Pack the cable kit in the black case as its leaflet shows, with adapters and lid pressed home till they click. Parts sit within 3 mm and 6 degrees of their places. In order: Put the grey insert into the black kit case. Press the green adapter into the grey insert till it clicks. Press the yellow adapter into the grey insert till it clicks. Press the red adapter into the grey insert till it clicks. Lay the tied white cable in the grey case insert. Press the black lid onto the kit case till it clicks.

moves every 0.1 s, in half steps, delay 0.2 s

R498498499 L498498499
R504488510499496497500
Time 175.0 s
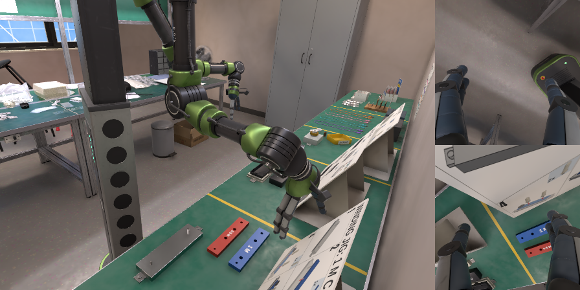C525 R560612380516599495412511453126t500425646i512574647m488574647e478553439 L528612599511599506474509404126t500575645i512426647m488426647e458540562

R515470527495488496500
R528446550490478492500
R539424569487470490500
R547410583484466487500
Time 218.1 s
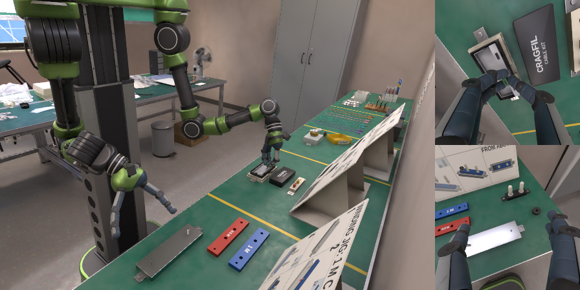C525 R459612375546565439420500439126t500425646i512574647m488574647e371605464 L561633494494600504539506408000t500509646i512493646m488491647e478606524

L500500500503506503500
L500502500504506504500
L500504500
L499504501501502501500
L499504501
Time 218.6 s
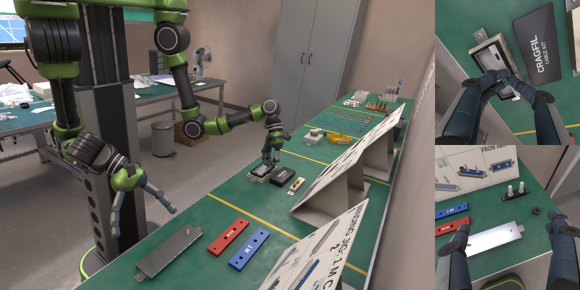C525 R459612375546565439420500439126t500425646i512574647m488574647e371605464 L562634494493600506537508407000t500509646i512493646m488491647e480606523

L499504501
L497504500
L497504500
L497504500
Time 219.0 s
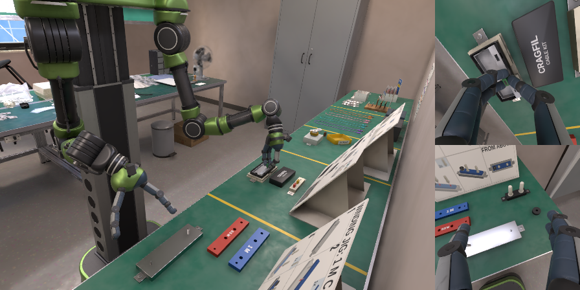C525 R459612375547565439420500439126t500425646i512574647m488574647e371605464 L562634494493600506536509407000t500509646i512493646m488491647e480606523

Li500502500
hold
hold
L499504501t500492496i500504498m500509496
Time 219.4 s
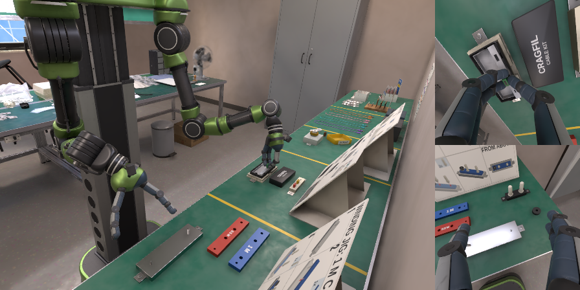C525 R459612375547565439420500439126t500425646i512574647m488574647e371605464 L562634494493600506536508407000t500509646i512493647m488491647e479606523

L499504501500502500500t500487494i500508497m500513495
L499506501500504500500
L499506501i500507497m500513494
L499508501500506500500
L499510501
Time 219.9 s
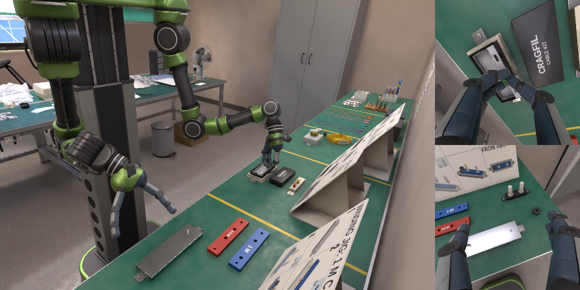C525 R459612375547565439420500439126t500425646i512574647m488574647e371605464 L562635494493600506535508407000t500507645i512495646m488492647e480606523

L499512501500506500500
L499514501
L499514501500504500500
L499500501500500500500i500504499m500512495
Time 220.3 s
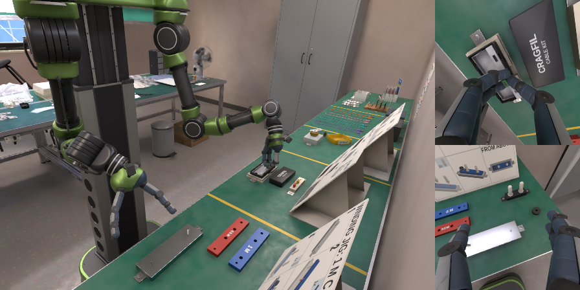C525 R459612375547565439420501439126t500425646i512574647m488574647e371605464 L562635494493600506533508406000t500507645i512496645m488492646e480605523

L500498503500500500500
hold
hold
hold
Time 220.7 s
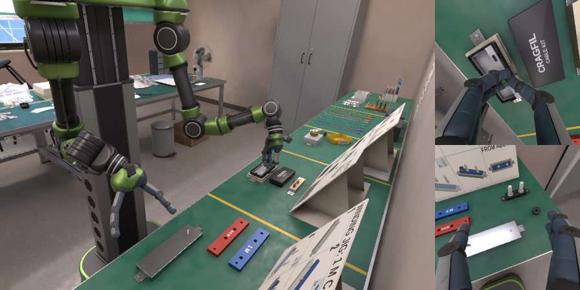C525 R459612375546565439420500439126t500425646i512574647m488574647e371605464 L562635494493600506532508406000t500507644i512496646m488491646e480605523

hold
L497498503500502500500
L497494503
L497490503m500514494
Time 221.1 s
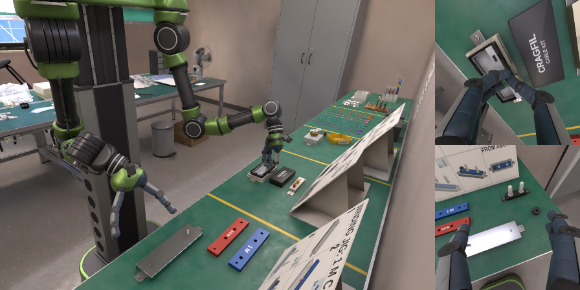C525 R459612375547565439420500439126t500425646i512574647m488574647e371605464 L562635494493600506532508406000t500507645i512496646m488491646e480605523

L499488501
L499490501
hold
hold
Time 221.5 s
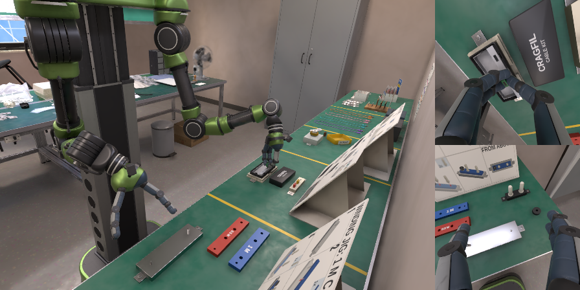C525 R459612375546565439420500439126t500425646i512574647m488574647e371605464 L562634494493600507531508405000t500507645i512496646m488491647e480605523

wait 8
L500498500500500503500
L501498499502502510500
L501498499503504514500
L501498499505504515500
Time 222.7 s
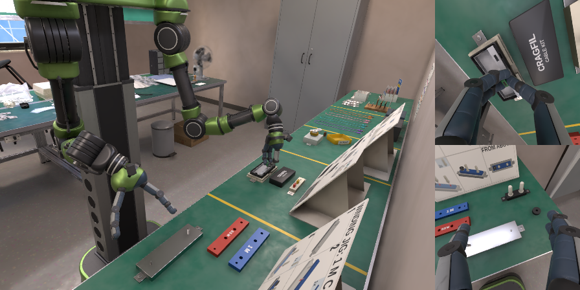C525 R459612375547565439420500439126t500425646i512574647m488574647e371605464 L562633494492599507531509405000t500507645i512496646m488491647e481605523

L501498499503504511500
L500500500502502507500
hold
L497502500
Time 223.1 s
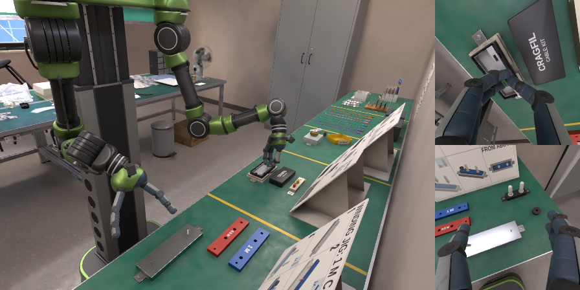C525 R459612375546565439420500439126t500425646i512574647m488574647e371605464 L562633494485598509528513405000t500507645i512496646m488491647e486604522

L497502500
L497504500
L499504501
L499504501
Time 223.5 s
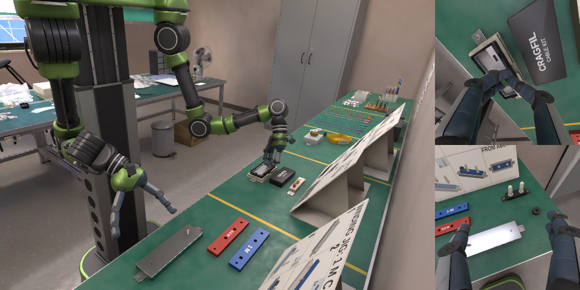C525 R459612375547565439420500439126t500425646i512574647m488574647e371605464 L562634494484598509528513405000t500507645i512496646m488491647e486604522

hold
L499502499
L499502499
hold
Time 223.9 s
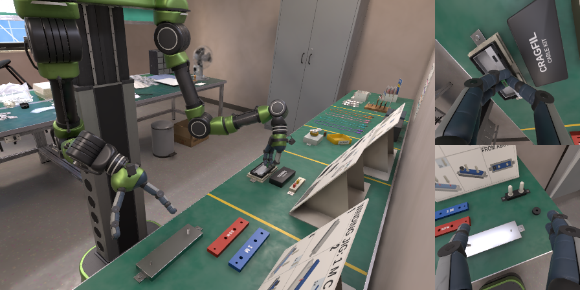C525 R459612375546565439420500439126t500425646i512574647m488574647e371605464 L562635494484598509528513405000t500507645i512496646m488491647e486604522

hold
L499500501
L499502501500502500500
Lt500490496
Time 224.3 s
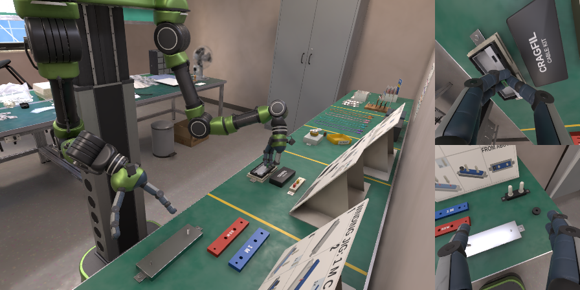C525 R459612375547565439420500439126t500425646i512574647m488574647e371605464 L562635494484598509528513405000t500507645i512496646m488491647e486604522

L497504500500504500500
L497506500500504500500
L499508501500506500500
L499510501
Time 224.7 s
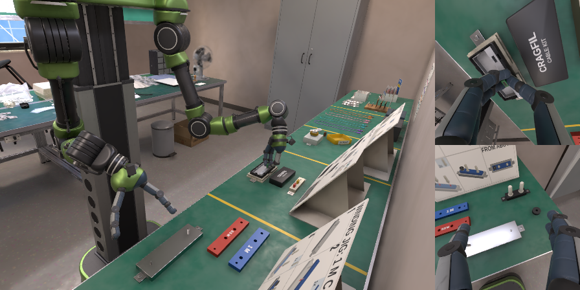C525 R459612375547565439420500439126t500425646i512574647m488574647e371605464 L562635493484598509527513405000t500507645i512496646m488491646e486604522

L499512501500504500500
L499514501500504500500
L497514503
L500500503500500500500
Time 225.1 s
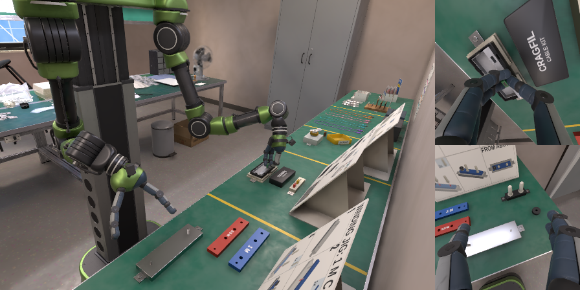C525 R459612375547565439420501439126t500425646i512574647m488574647e371605464 L562635493484598510525513404000t500507645i512497646m488491646e486603522

L499498504i500501499m500514494
hold
hold
hold
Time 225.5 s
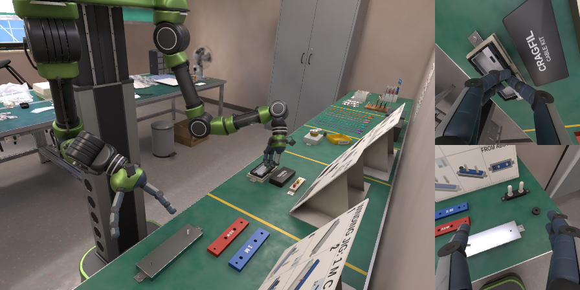C525 R459612375547565439420500439126t500425646i512574647m488574647e371605464 L562635493484598510524514404000t500507645i512497645m488491646e486603522

hold
L497498503500502500500
L497494503
L499490501
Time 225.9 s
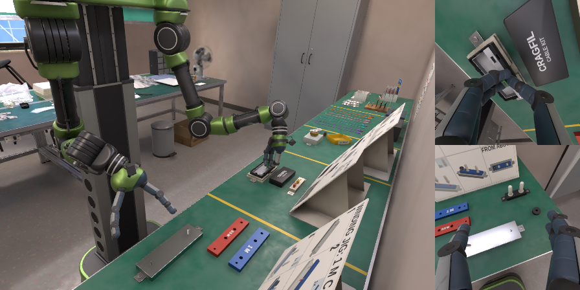C525 R459612375547565439420500439126t500425646i512574647m488574647e371605464 L562635493484598510524514404000t500507645i512497645m488491646e486603522

L497488500
L497488500
hold
hold
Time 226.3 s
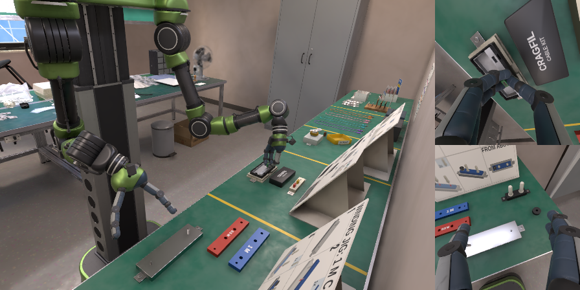C525 R459612375546565439420500439126t500425646i512574647m488574647e371605464 L562634494484598510524514404000t500507645i512497645m488491646e486603522

hold
hold
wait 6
R513502521500490497500
R531504543498480493500
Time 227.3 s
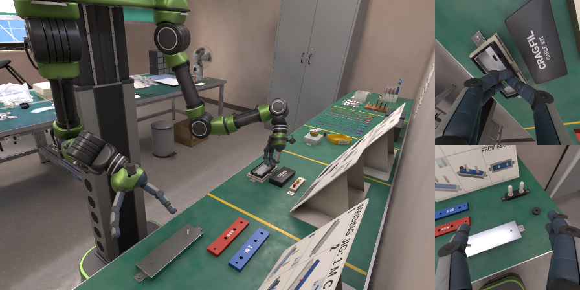C525 R459612375546565439420500439126t500425646i512574647m488574647e371605464 L562633494484598510523514404000t500507645i512497645m488491646e486603522

R552506570498468490500
R565508588498460487500
R573510598498454487500
R577510602497452486500 Lt500490495i500501500m500516493
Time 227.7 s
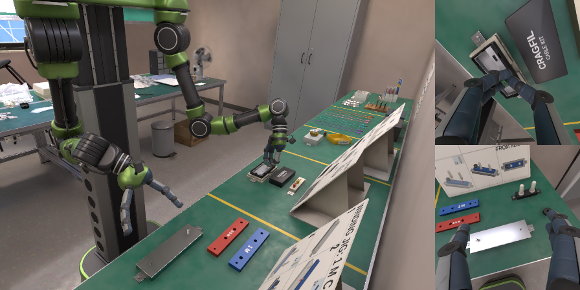C525 R467613384557562446430503429126t500425646i512574647m488574647e368604464 L562633494484598510523514404000t500507645i512497645m488491646e486603522

R580510602497450486500
R580510602498450485500
R580510602498450485500 Lt500494498i500498501m500512495
R579510603498450485500
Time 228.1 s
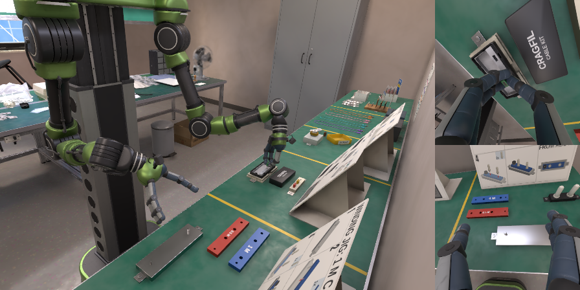C525 R480615401574556463451506413126t500425646i512574647m488574647e365604459 L562633494484598510523514404000t500506645i512496646m488491647e486603522

R579510603498450485500
R582508603498450485500 Lt500493497m500514494
R582508603498450485500
R583508602498450485500
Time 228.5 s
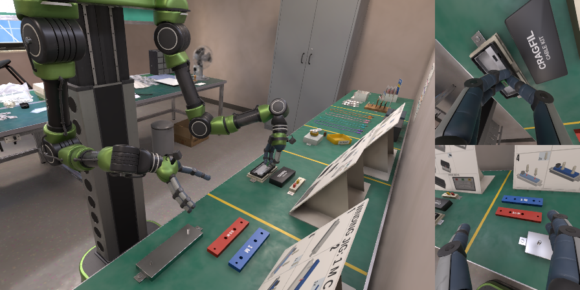C525 R493616418585549484477507403126t500425646i512574647m488574647e368606452 L562633494484598510523514404000t500507645i512496646m488491647e486603522

R583510602498450485500
R583510602497450486500
R583510602497448486500
R583508602498448487500
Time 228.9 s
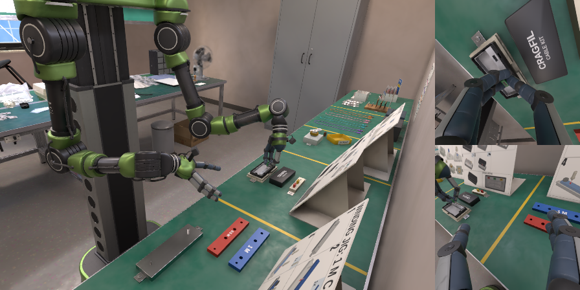C525 R507618435591542507505506400126t500425646i512574647m488574647e378608445 L562633494484598510523514404000t500507645i512496646m488491647e486603522

R584508603499450486500
R583508602499450486500
R580514596497452486500
R578518589498456487500
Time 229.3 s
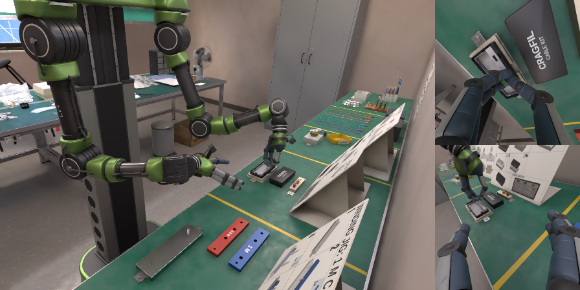C525 R521620452588535531532504405126t500425646i512574647m488574647e394609439 L562633494484598510523514404000t500507645i512496646m488491647e486603522

R574526577498470490500
R569534567
R564542557499494499500
R560546553
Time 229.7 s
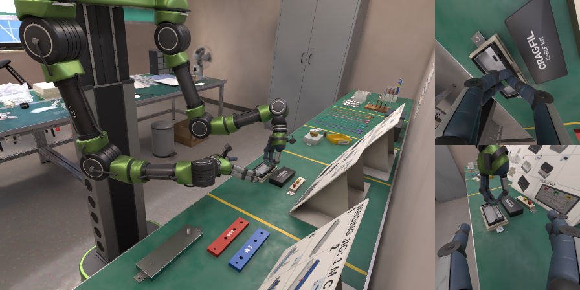C525 R534624466582531548550500413126t500425646i512574647m488574647e411606437 L562633494484598510523514404000t500507645i512496646m488491647e486603522

R553544543
R542538534 L499498499
R528526523
R516514512
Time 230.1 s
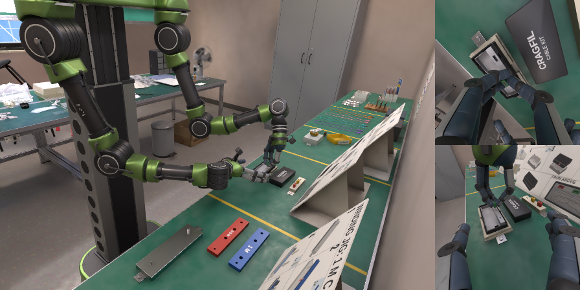C525 R543631473582531548551500414126t500425646i512574647m488574647e421603438 L562633494484598510523514404000t500507645i512496646m488491647e486603522

R506506505
hold
hold
hold
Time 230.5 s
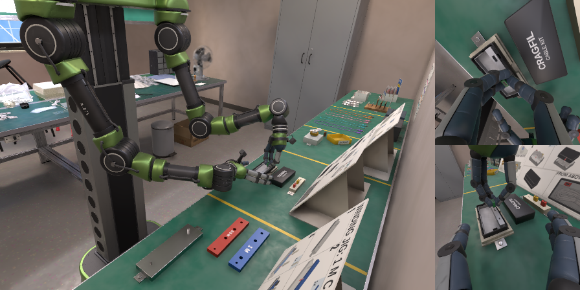C525 R546633475582531548551500414126t500425646i512574647m488574647e423602439 L562633494484598510523514404000t500507645i512496646m488491647e486603522

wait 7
R499496499
hold
hold
L496500502491502497500
L496500502483502498500
L494502503479502497500
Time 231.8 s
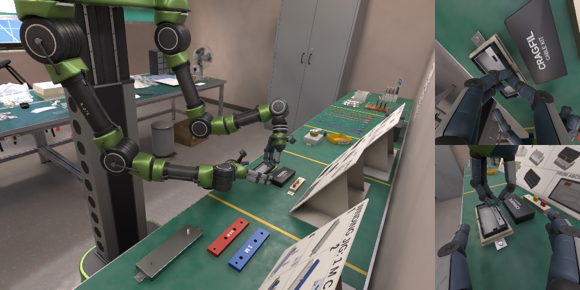C525 R546633475582531548551500414126t500425646i512574647m488574647e424602438 L562633494484598510523513404000t500507645i512496646m488491647e486603522

L496500502480500495500
L494502500484500496500
hold
L497500500
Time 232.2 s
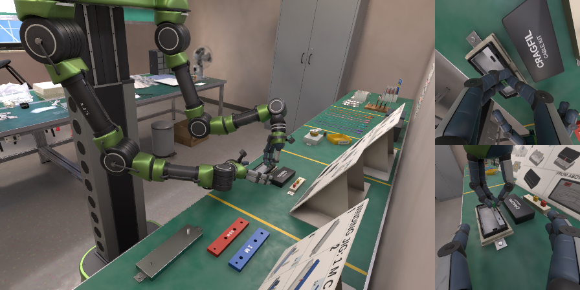C525 R546633475582531548551500414126t500425646i512574647m488574647e424602439 L562634494486599499523503403000t500507645i512496646m488491647e484604524

hold
hold
hold
hold
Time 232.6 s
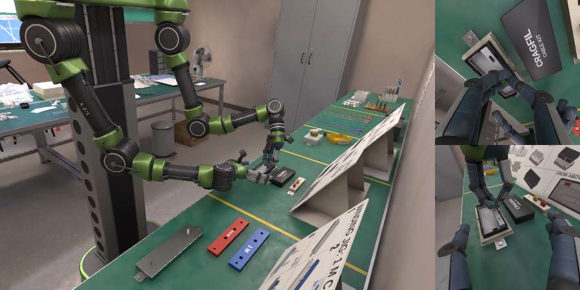C525 R546633475582531548551500414126t500425646i512574647m488574647e424602438 L562634494487599497523500403000t500507645i512496646m488491647e483605524

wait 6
L499498499501498499500
L499498499503496500500
L499500499
hold
L497502500
L497502500m500512495
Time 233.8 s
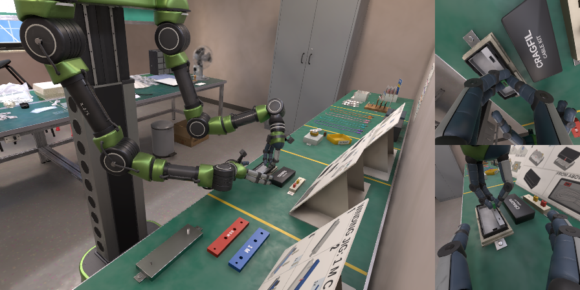C525 R546633475582531548551500414126t500425646i512574647m488574647e424602438 L562634494487599498524501403000t500507645i512496646m488491647e483605524

L497504500
Lm500513494
L496504499
Lt500492496i500499500m500514494
